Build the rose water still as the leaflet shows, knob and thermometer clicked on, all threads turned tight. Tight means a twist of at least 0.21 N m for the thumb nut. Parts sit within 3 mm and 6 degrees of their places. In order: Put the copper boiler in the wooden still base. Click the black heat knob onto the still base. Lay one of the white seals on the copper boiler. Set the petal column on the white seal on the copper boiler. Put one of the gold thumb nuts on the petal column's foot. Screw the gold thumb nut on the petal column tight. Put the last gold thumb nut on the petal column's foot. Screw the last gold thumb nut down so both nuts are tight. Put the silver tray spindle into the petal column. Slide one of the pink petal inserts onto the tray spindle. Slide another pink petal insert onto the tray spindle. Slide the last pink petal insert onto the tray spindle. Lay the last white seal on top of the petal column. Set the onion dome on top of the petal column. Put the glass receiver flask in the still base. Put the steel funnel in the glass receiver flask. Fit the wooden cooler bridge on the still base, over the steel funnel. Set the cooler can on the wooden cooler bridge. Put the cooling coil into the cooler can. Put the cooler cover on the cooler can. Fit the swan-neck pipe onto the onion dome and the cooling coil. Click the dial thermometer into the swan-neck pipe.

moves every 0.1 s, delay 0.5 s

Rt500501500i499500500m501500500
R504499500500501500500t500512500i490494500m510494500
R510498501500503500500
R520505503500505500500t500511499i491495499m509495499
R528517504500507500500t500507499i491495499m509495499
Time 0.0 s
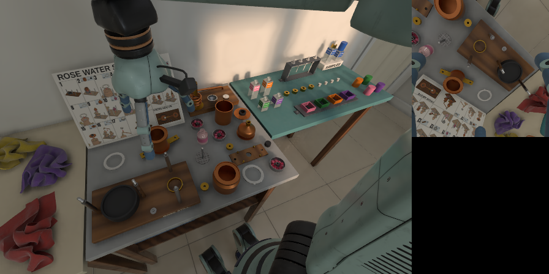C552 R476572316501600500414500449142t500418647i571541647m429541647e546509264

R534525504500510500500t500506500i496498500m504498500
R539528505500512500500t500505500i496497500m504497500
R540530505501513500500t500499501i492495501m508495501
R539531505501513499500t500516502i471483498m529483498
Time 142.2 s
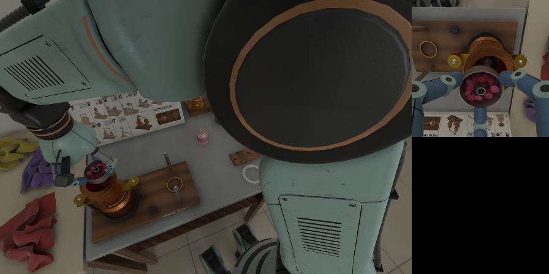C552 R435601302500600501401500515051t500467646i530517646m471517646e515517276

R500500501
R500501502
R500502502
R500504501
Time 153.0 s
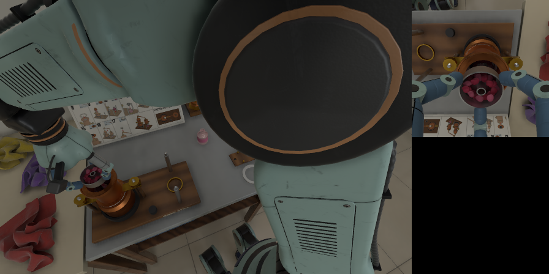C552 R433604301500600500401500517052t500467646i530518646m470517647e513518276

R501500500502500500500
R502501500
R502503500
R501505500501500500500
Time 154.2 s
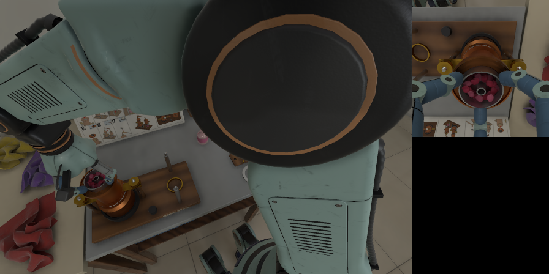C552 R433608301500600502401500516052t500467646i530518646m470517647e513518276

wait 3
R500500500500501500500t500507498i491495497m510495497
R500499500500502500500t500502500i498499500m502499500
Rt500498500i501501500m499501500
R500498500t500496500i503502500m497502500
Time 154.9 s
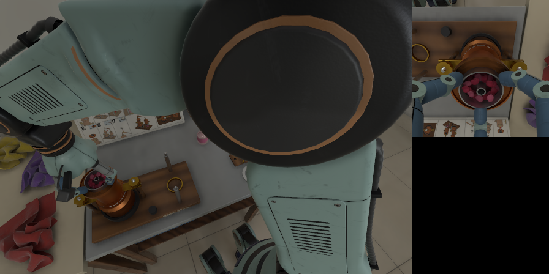C552 R433609301500600502401499516052t500467646i530517646m470518647e513518276

R500492500500499500500t500493500i505503500m495503500
R502485500t500481500i516509500m484509500
R510482502500501500500t500480500i517509500m483509500
R521484505500504500500i513507500
R535495509500507500500
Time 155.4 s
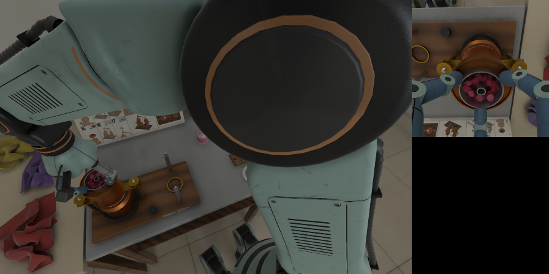C552 R433608301500600502402499518055t500466647i531518647m469518647e513518276

R546505512500509500500
R551510513500510500500
R552511513500511500500
R551511513499512500500
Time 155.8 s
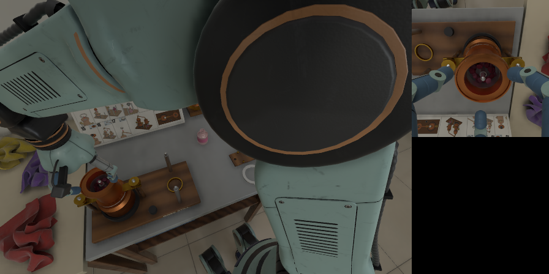C552 R435603301500600502402499518085t500449647i543525647m457525647e516516276

R551511513499512499500
R552512513500513499500
R552511513500513499500
R552511513500513499500
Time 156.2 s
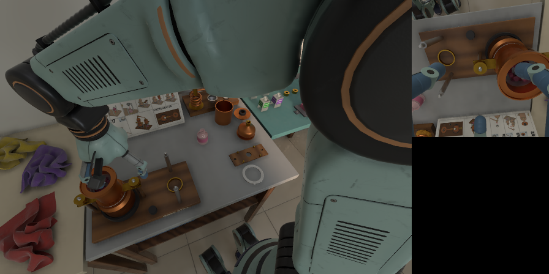C552 R453603306499600502405499530098t500443647i549528647m450528647e530512273

R552511514500513499500
R552511514500513500500
R552511514500514499500
R552511513500514499500
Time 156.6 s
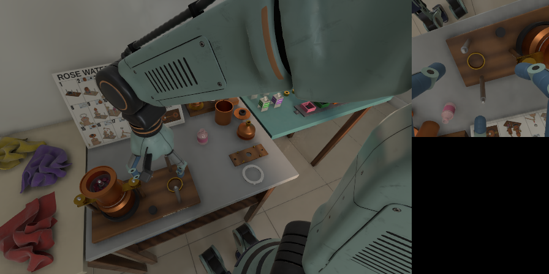C552 R475608311499600501412499547098t500443647i549528647m450528647e542509266

R552512514500513499500
R551512514501513499500
R551514514500513499500
R550520514500512499500
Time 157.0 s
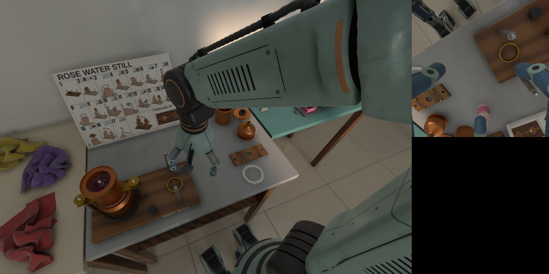C552 R501614317499600500424499565098t500443647i549528647m450528647e548508256

R545527513500511498500
R539535511500511498500
R531541509500511499500
R522545507500510499500
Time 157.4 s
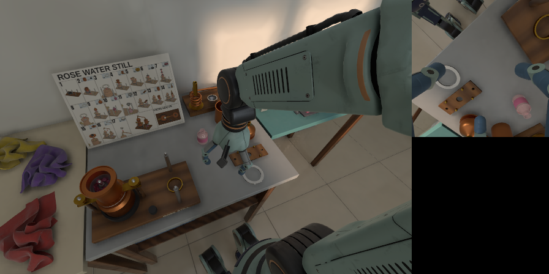C552 R523619323499600501439499579098t500443647i549528647m450528647e543508253

R514545505500508499500
R507536503501506499500
R503523501501504499500
R500511500
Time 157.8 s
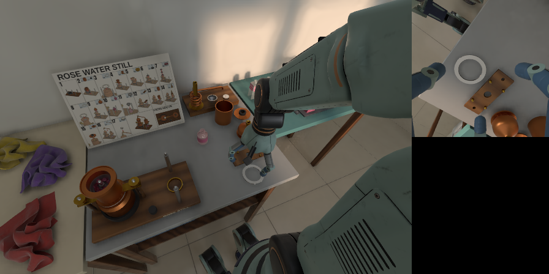C552 R540629327499600500452500587098t500443647i549528647m450528647e540509261

hold
hold
R500500500
R500501500t500506500i496498500m504498500
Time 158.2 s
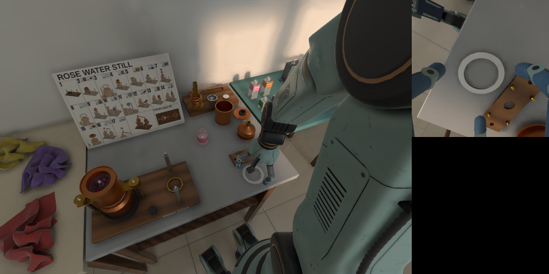C552 R547647328500600500463500593098t500443647i549528647m450528647e539512280

R499507500
R498513500i496498500
R498515500t500503500i496497500m504498500
R499513500t500504500i496497500m504498500
Rt500504500i496497500m504498500
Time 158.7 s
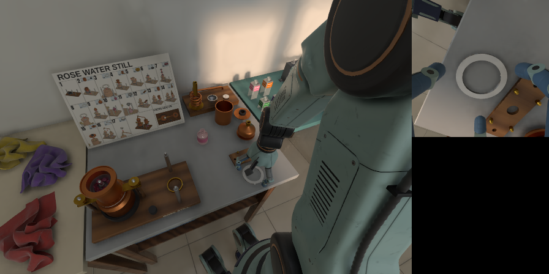C552 R547650329500600500464500593098t500443647i549528647m450528647e539513283

R500502500t500505500i496498500m504498500
Rt500505500i495498500m504498500
Rt500505500m504498500
Rt500505500m504497500
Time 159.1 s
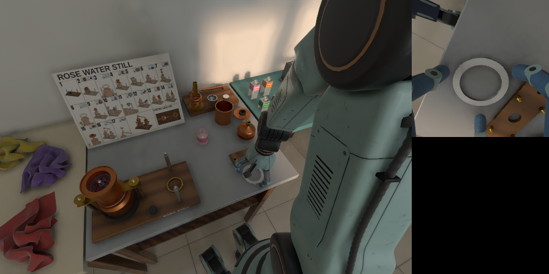C552 R546655328500600500465500593088t500449647i545526647m454526647e539515288

Rt500505500i496498500m504497500
Rt500505500i496498500m504497500
Rt500501500m504497500
Rt500502500i498499500m502499500
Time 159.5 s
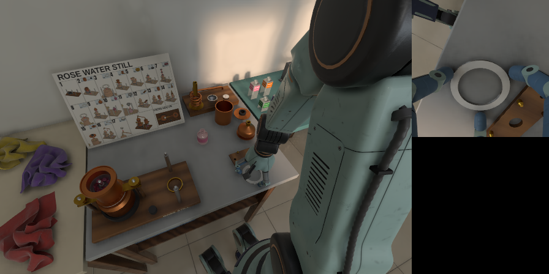C552 R546656329500600500464500593079t500455647i542524646m458524647e539515289

Rt500506499i492495499m508496499
hold
Rt500507499m508495499
R500500500i492496499m508495499
R500495500
R499488500t500507499i492496499m507496499
R497476499t500506499i493496499m507496499
R492465498t500507498i492495498m508495498
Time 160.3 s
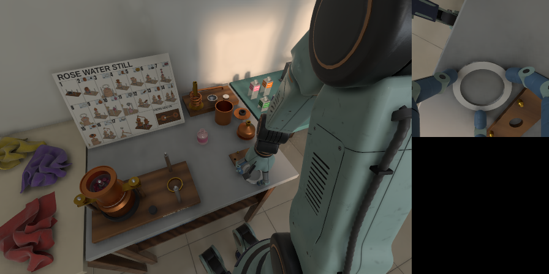C552 R546656329500600500464500593070t500459647i538522646m462522647e539515289

R483459495t500508498i491494498m510495498
R474458493i489494498m511494498
R464462491t500509498i488493497m512493497
R458468489t500510497i487492496m513492496
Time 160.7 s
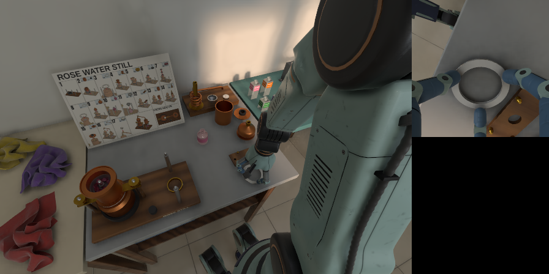C552 R546654328500600500464500593062t500463646i534520646m465520646e539514286

R454475488499500501500
R451479488
R449482487
R448483487
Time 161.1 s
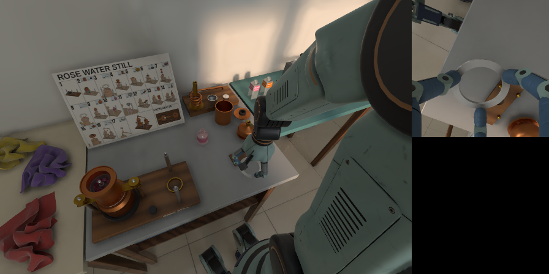C552 R537635326501600501464499593062t500463646i534520646m465520647e540509263

R449484487
R449484487
R449484487
R448484487
